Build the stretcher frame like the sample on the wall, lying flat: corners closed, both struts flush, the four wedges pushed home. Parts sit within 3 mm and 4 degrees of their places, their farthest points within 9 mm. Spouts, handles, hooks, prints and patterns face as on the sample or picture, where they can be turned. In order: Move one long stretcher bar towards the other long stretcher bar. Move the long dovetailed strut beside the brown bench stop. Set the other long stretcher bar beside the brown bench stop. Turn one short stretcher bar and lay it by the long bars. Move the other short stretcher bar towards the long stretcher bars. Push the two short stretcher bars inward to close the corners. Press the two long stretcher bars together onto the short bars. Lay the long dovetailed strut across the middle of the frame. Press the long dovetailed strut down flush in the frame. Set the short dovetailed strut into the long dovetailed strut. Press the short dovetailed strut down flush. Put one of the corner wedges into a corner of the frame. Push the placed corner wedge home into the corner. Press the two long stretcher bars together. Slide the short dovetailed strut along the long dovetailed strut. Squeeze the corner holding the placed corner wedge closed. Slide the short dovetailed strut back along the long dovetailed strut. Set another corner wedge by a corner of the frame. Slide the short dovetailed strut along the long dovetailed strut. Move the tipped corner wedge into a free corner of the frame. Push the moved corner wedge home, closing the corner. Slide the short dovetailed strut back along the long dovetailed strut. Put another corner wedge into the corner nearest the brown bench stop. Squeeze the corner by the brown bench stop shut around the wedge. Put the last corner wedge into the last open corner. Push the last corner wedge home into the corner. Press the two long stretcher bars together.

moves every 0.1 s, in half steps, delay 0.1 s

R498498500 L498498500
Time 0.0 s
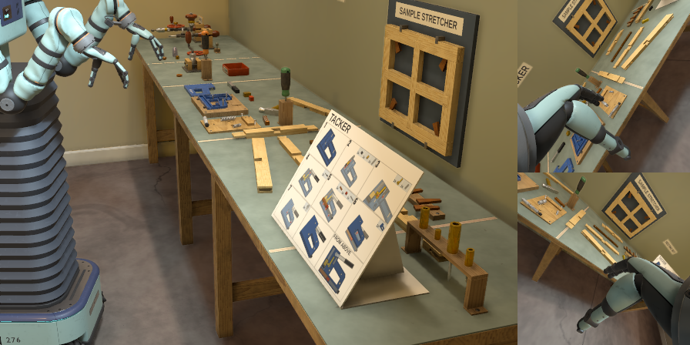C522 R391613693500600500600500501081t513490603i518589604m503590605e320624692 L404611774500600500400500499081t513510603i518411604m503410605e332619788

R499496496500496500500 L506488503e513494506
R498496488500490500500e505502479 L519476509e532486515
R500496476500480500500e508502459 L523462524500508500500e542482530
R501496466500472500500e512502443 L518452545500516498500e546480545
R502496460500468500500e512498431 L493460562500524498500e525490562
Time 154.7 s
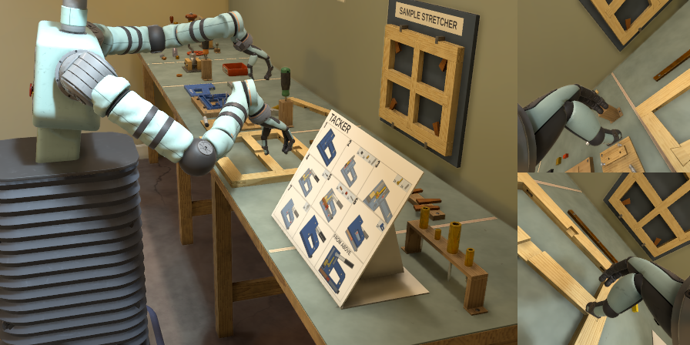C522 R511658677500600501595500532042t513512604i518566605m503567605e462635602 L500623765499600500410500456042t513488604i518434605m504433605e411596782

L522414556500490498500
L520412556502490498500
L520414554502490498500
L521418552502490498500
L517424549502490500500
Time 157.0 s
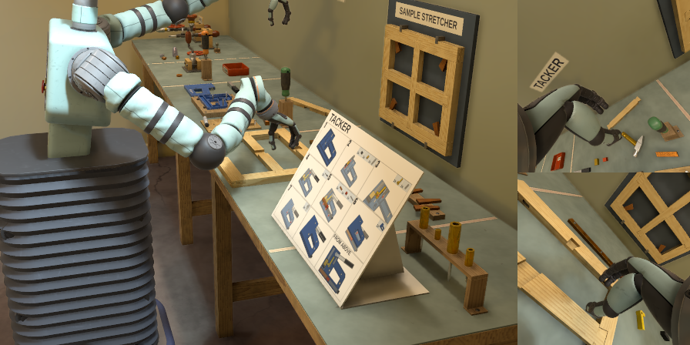C522 R518658690500600502595500532042t513512604i518566605m503567605e468635616 L517587803500600501418500443042t513488604i518434605m504433605e431573783

B544544500
B544545500
B543544500
B541541499
B536537499
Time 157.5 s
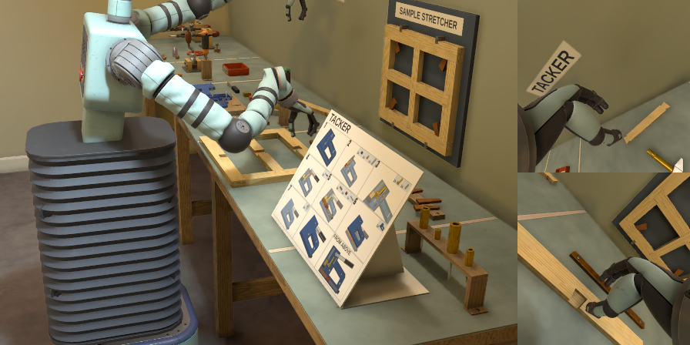C522 R534658720500600501595500532042t513512604i518566605m503567605e484635645 L533587834500600500418500443042t513488604i518434605m504433605e446573813

L495494491 B530531500
B523524500
B515516500
B507507500
hold
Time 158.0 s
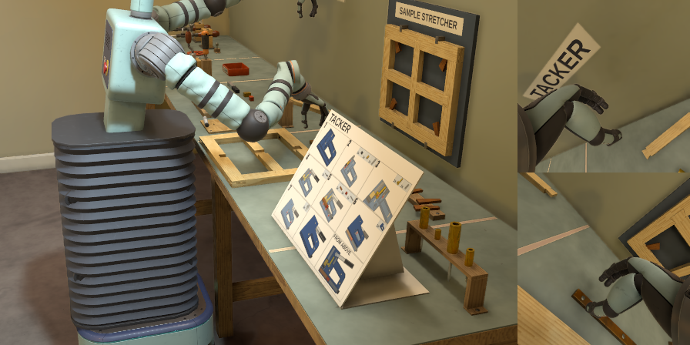C522 R544658740499600501595500532042t513512604i518566605m503567605e493635664 L544587853499600500418500443042t513488604i518434605m504433605e456573832

hold
hold
hold
hold
hold
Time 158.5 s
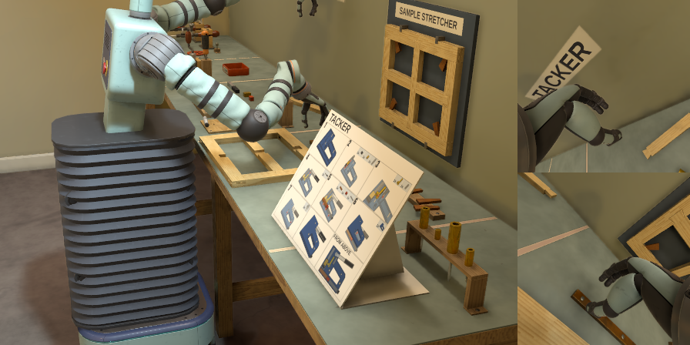C522 R544658739500600502595500532042t513512604i518566605m503567605e494635665 L543586852500600501418500443042t513488604i518434605m504433605e457573832

hold
hold
hold
L496516497
L498538498t500501500i500499500m500499500
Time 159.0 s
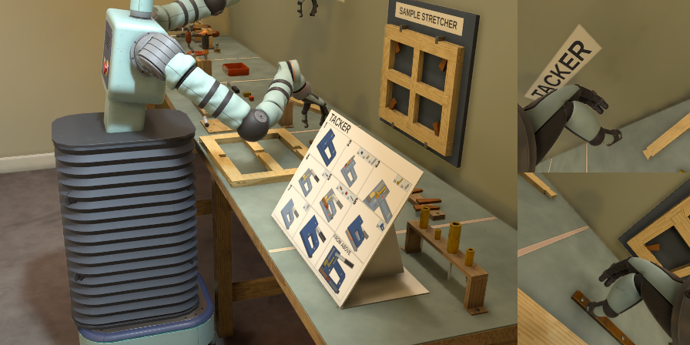C522 R544658739500600501595500532042t513512604i518566605m503567605e494635665 L543587853500600500418500443042t513488604i518434605m504433605e457573832

L498562498
L496580497i500499500m500499500
L496590497
L498592498t500501500i500499500m500499500
L498594498
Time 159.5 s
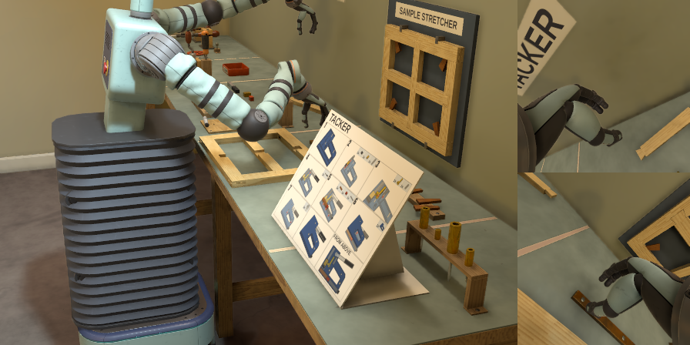C522 R544658739500600501595500532042t513512604i518566605m503567605e494635665 L544606852500600501418500443044t513489604i518433605m503433605e453585837

L499596496t500502500i500498500m500499500
L499596496m500499500
L496596497m500499500
L496596497m500499500
L498594498t500501500m500499500
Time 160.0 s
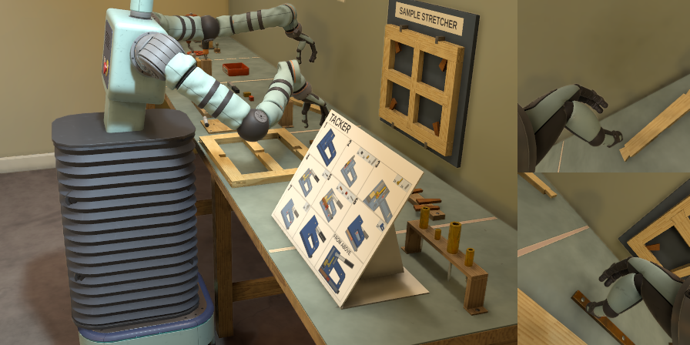C522 R544658739500600501595500532042t513512604i518566605m503567605e494635665 L544630852500600500418500443047t513490604i518431605m503431605e450599839

L498588498e504534486
L499580496i500499500m500499500
L498560498
L498538498
L496518497
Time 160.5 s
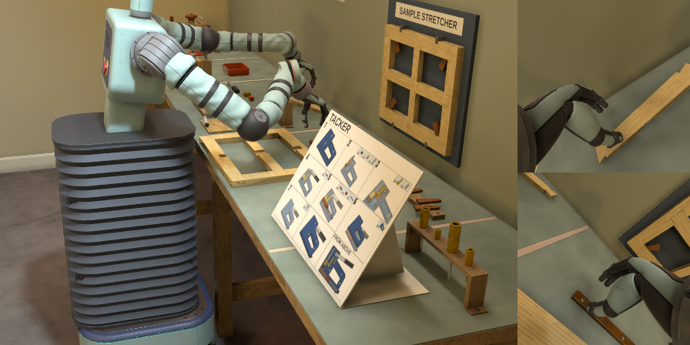C522 R544658739500600501595500532042t513512604i518566605m503567605e494635665 L544657852500600500418500443048t513491604i518430605m503430605e450608836

hold
hold
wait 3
L498494500
hold
hold
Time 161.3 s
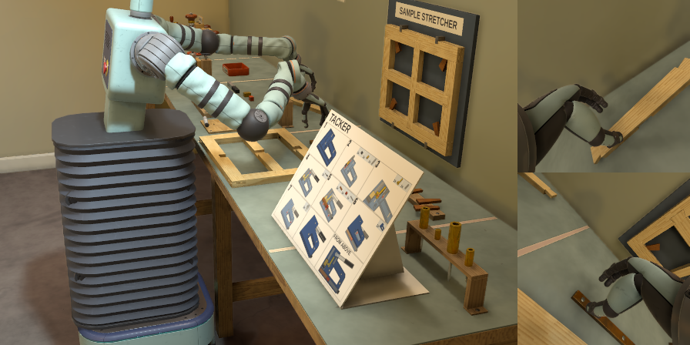C522 R544658739500600501595500532042t513512604i518566605m503567605e494635665 L544659852500600500418500443049t513491604i518430605m503430605e450610836

hold
L498516498
L499536496
L499540496498500498500
L496536497
